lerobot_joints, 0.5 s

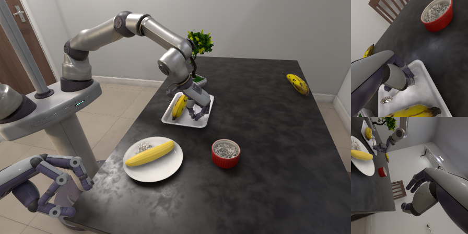R joints 15 57 43 69 62 -140, 750 -236 184, 74 35 -58, 3 84 54, 41, tips 16 23 136, 25 80 138, 6 80 138, -11 31 88. L joints 3 61 48 132 -54 -140, 685 274 30, -24 8 -97, -87 -46 17, 0, tips 16 -44 137, 23 -57 138, 5 -57 137, -11 -28 70. Camera 1052 -283 523, -52 61 -59, 79 61 -6
{"right_j1.pos": 15.3, "right_j2.pos": 56.7, "right_j3.pos": 42.9, "right_j4.pos": 68.6, "right_j5.pos": 62.5, "right_j6.pos": -140.0, "right_grip.pos": 38, "right_thumb_x.pos": 16.4, "right_thumb_y.pos": 22.8, "right_thumb_z.pos": 136.4, "right_index_x.pos": 25.1, "right_index_y.pos": 80.0, "right_index_z.pos": 138.0, "right_middle_x.pos": 5.5, "right_middle_y.pos": 79.8, "right_middle_z.pos": 137.7, "right_ring_x.pos": -10.9, "right_ring_y.pos": 30.6, "right_ring_z.pos": 87.8, "left_j1.pos": 3.0, "left_j2.pos": 61.3, "left_j3.pos": 48.2, "left_j4.pos": 132.3, "left_j5.pos": -54.3, "left_j6.pos": -139.7, "left_grip.pos": 0, "left_thumb_x.pos": 16.4, "left_thumb_y.pos": -44.2, "left_thumb_z.pos": 136.6, "left_index_x.pos": 22.9, "left_index_y.pos": -57.1, "left_index_z.pos": 137.9, "left_middle_x.pos": 5.5, "left_middle_y.pos": -57.4, "left_middle_z.pos": 137.1, "left_ring_x.pos": -11.0, "left_ring_y.pos": -27.9, "left_ring_z.pos": 70.3}

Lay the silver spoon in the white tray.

{"right_j1.pos": 15.3, "right_j2.pos": 56.8, "right_j3.pos": 42.9, "right_j4.pos": 68.6, "right_j5.pos": 62.5, "right_j6.pos": -140.0, "right_grip.pos": 38, "right_thumb_x.pos": 16.5, "right_thumb_y.pos": 22.3, "right_thumb_z.pos": 136.3, "right_index_x.pos": 24.6, "right_index_y.pos": 79.4, "right_index_z.pos": 137.9, "right_middle_x.pos": 5.5, "right_middle_y.pos": 79.9, "right_middle_z.pos": 137.7, "right_ring_x.pos": -10.8, "right_ring_y.pos": 30.6, "right_ring_z.pos": 88.0, "left_j1.pos": 3.0, "left_j2.pos": 61.2, "left_j3.pos": 48.2, "left_j4.pos": 132.3, "left_j5.pos": -54.3, "left_j6.pos": -139.7, "left_grip.pos": 9, "left_thumb_x.pos": 16.2, "left_thumb_y.pos": -36.9, "left_thumb_z.pos": 137.0, "left_index_x.pos": 24.1, "left_index_y.pos": -67.8, "left_index_z.pos": 139.2, "left_middle_x.pos": 5.5, "left_middle_y.pos": -65.2, "left_middle_z.pos": 137.5, "left_ring_x.pos": -11.0, "left_ring_y.pos": -27.9, "left_ring_z.pos": 73.3}
